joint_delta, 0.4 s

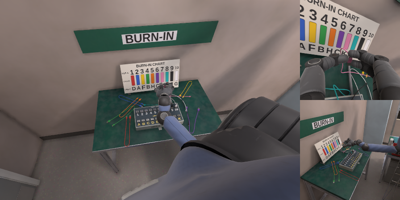R joints -11 17 1 114 43 -42 76, 685 -582 200, 71 -61 -36, -53 -79 30, 2, tips 0 -15 159, 15 4 160, -15 14 161. Torso joints 942. Base. Head -35 50. Camera 117 -51 953, 52 -36 -77, -57 -82 0

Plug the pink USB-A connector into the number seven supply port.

R395464489526456643654498t500509495i500494496m500490495 B500500501 E501500
